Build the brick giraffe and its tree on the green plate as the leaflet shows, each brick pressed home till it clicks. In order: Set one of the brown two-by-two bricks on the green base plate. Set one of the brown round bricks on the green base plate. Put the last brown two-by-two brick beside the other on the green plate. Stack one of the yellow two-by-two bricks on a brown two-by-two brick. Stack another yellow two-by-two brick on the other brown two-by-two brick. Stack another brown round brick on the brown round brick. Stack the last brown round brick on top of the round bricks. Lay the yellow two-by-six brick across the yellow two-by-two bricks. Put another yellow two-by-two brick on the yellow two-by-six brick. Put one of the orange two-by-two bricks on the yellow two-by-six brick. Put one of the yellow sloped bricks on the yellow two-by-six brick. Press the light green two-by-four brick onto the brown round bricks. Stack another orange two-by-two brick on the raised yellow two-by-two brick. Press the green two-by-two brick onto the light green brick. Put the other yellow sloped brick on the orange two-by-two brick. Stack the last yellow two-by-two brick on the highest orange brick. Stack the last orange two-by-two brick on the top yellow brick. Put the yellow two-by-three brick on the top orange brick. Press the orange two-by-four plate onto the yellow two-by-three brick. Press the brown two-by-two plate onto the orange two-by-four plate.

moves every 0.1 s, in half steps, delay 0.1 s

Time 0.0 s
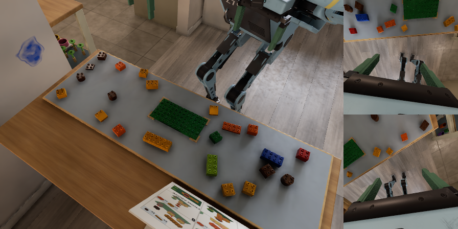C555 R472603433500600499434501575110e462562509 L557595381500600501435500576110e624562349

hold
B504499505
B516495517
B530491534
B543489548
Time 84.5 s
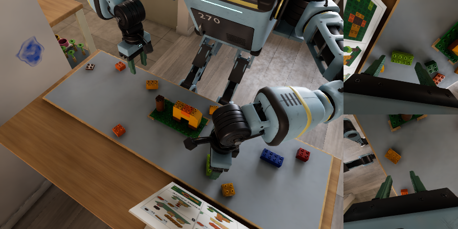C555 R466642402500600500437500422049e418579462 L532655312500600500515500599080e606592332

R429526571502504501500
R436526566500506500500
R448526555
R458524540502504501500
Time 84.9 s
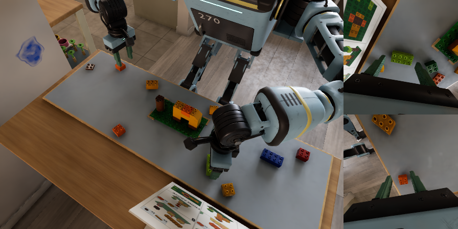C555 R451648418500600499435500424049e415585486 L532655312500600500515500599080e606592332

R475522523
R490520512
R496512505500502500500
hold
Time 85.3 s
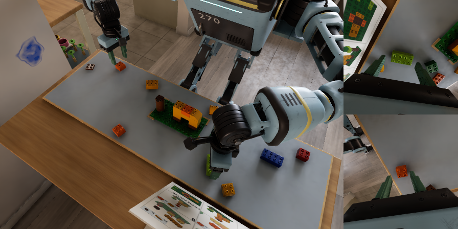C555 R445653424500600500433500425049e416588495 L532655312500600500515500599080e606592332

hold
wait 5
R503498500
hold
R500500500
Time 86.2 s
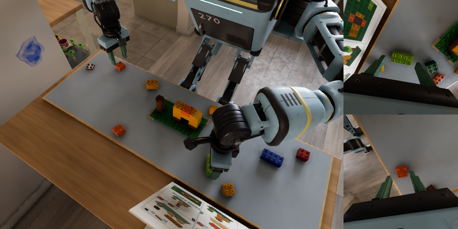C555 R445653424500600500433500426049e416588495 L532655312500600500515500599080e606592332

hold
R500502500 L500502500
R500508494e499496492 L499510504
R499516492500502500500e499496486 L499520507500498500500
R498524493 L500528506
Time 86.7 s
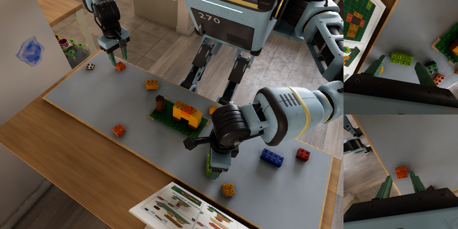C555 R445654423500600500433500426049e416588494 L531656312500600500515500599080e606592332

R500528497 L500528503
R500524500 L500518500
R500518500 L500512500
L500508500
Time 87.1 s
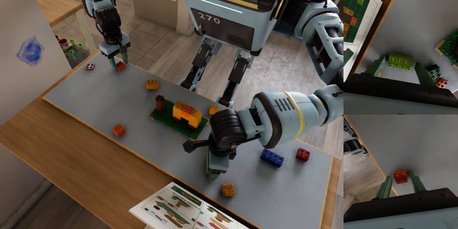C555 R444660423500600500432500427049e416589493 L532661313500600500514500599080e605595333

hold
hold
R500500500500500500460 L500498500500500500460
R500500500500500500460 L500498500500500500460
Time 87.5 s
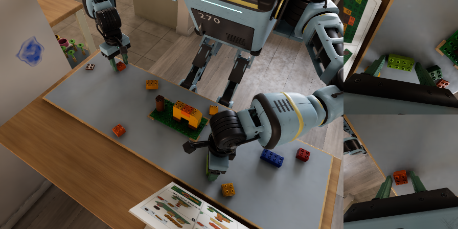C555 R444661423500600500432500427049e416589492 L532662313500600500514500599080e605595333

R500500500500500500460 L500500500500500500460
R500500500500500500469 L500500500500500500460
L500500500500500500490
L500500500500500500490
L500500500500500500490
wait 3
R500498500 L500498500
R500488500 L500488500
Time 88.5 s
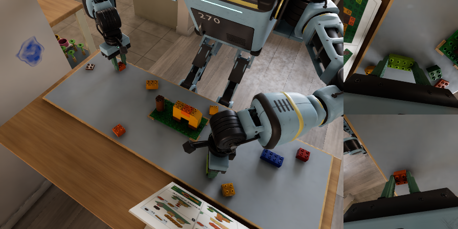C555 R444661423500600500432500427031e416589492 L532662313500600500514500599062e605595333

R500474500 L500474500
R500460500 L500460500
R500456500 L500456500
R500472500 L500470500
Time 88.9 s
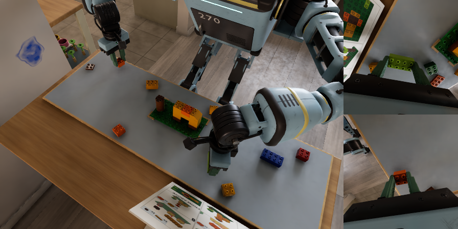C555 R444654423500600500432500427031e416588493 L531655313500600500514500599062e606593332

R500492500
hold
hold
L499486502500506500500
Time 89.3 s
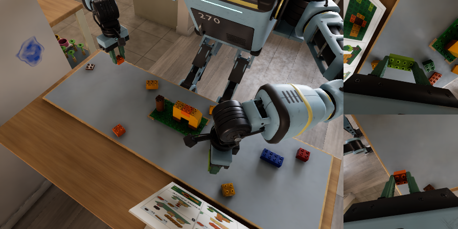C555 R444652423500600500432500427031e416587494 L531653313500600500514500599062e606592332

L496472505500510500500e497480500
L490458515500512500500
L481452526500512500500
L468452541500512500500
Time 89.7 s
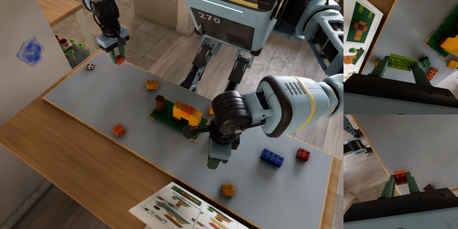C555 R444652423500600500432500427031e416587494 L530646315500600500522500598062e605588332

L457456558500512500500
L449462570498512499500
L444470576500512500500e450476507
L441480579501512498500
